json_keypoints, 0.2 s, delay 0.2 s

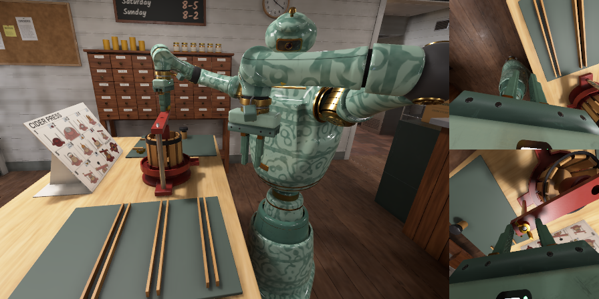R 454 -329 266, 0 0 -100, 62 78 0, 46. L 417 242 228, 0 0 -100, 53 -85 0, 22. Base. Camera 726 628 442, -48 -80 -36, -86 51 2
{"right": {"points": [454.1, -329.1, 386.0, 433.9, -355.0, 266.0, 474.9, -303.6, 266.0]}, "left": {"points": [416.0, 242.1, 347.5, 427.7, 224.1, 227.6, 405.5, 259.6, 227.5]}, "base": [0.0, 0.0, 0.000]}

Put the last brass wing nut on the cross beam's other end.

{"right": {"points": [465.3, -349.7, 419.5, 446.5, -376.7, 299.5, 484.5, -323.0, 299.6]}, "left": {"points": [415.8, 242.0, 347.6, 427.5, 224.1, 227.7, 405.3, 259.6, 227.6]}}
